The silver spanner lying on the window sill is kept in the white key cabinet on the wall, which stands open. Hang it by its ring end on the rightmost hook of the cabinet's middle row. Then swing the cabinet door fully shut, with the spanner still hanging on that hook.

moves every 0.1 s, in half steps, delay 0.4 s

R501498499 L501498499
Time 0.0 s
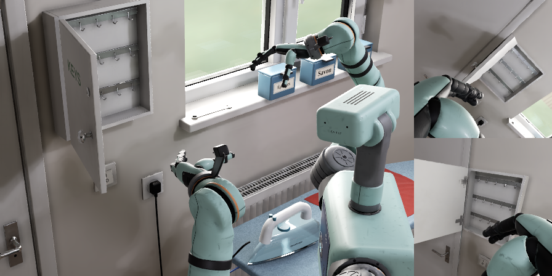C527 R539652636445574461424475560080t513490603i518589604m503590605e617685666 L500650524540504592590479462081t513510603i518411604m503411605e503713449

hold
R500498494497500497500
R497500489492498494500
R492502483486496491500e499490499
R489504477481496488500e499484496
R488506473475496485500e493482498
R485506467468494481500e489478500
R484508463464494476500e486476500
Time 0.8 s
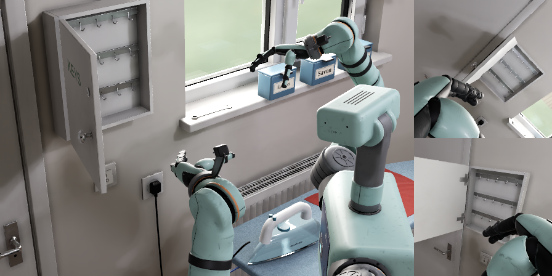C527 R538653635447574459423478560080t513490603i518589604m503590605e616685666 L500650524540505592590479462081t513510603i518411604m503411605e503713449

R483510458458496471500e483474500
R483508456451496466500e480474499
R482504454446498460500e476472501
R479504454442500456500e470472501
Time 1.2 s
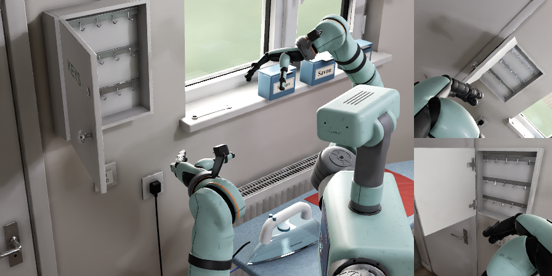C527 R535655628459569440420504559080t513490603i518589604m503590605e614679665 L500650524540505592590479462081t513510603i518411604m503411605e503713449

R477500455438502449500e466474502
R477496458434504442500e462478503
R476490463431506436500e459484506
R471486472427508429500e457488507
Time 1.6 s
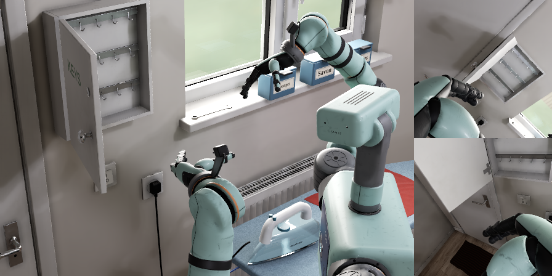C527 R532656619476554419424541550080t513490603i518589604m503590605e610674665 L500650524540505592590479462081t513510603i518411604m503411605e503713449

R465480483423510421500e456494509
R458476496420510416500e454502513
R452474513419508411500e456510514
R445474532416506408500e459516514
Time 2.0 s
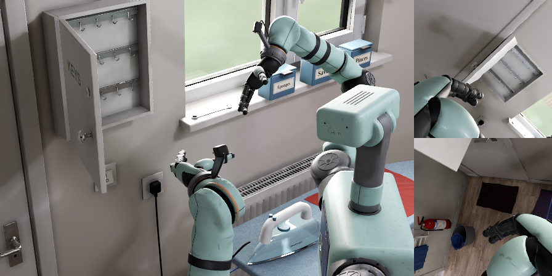C527 R527655609488516402455587519080t513490603i518589604m503590605e602669666 L500650524540505592590479462081t513510603i518411604m503411605e503713449

R438478553415504404500e463526516
R433484574412502404500e468534519
R429494600408500405500e477540519
R431506625404496410500e484542518
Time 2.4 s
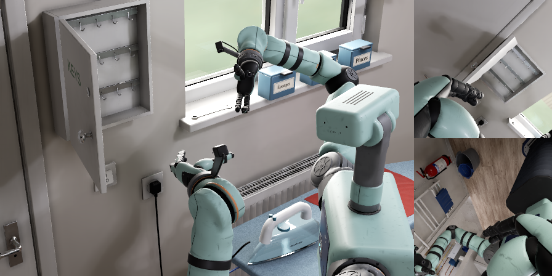C527 R517649608475468409518591463080t513490603i518589604m503590605e591669669 L500650524540505592590479462081t513510603i518411604m503411605e503713449

R438524650399494416500e492546518
R448540670395492423500e502548517
R466560686392492432500e514548515
R483584689396496439500e524548513
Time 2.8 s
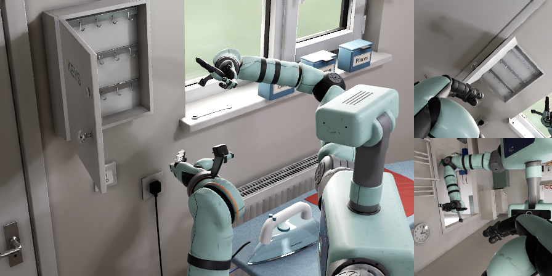C527 R498646630435449444563505422080t513490603i518589604m503590605e584678673 L500650524540505592590479462081t513510603i518411604m503411605e503713449

R491616668406496435500e537544510
R490648611429492422500e542540507
R482660545457490411500e542536504
R480652505480494412500e540530501
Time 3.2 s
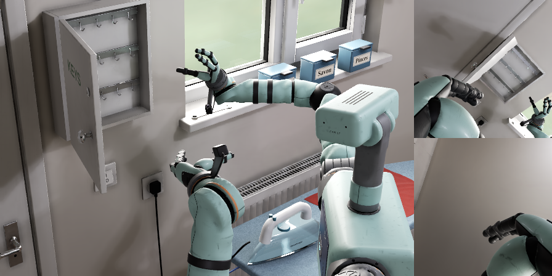C527 R487655664412460472548427452080t513490603i518589604m503590605e585686676 L500650524540505592590479462081t513510603i518411604m503411605e503713449

R490640498493504416500e535524500
R503626511497516424500e535518497
R516612529500526434500e530516497
R527594546502534443500e527514497
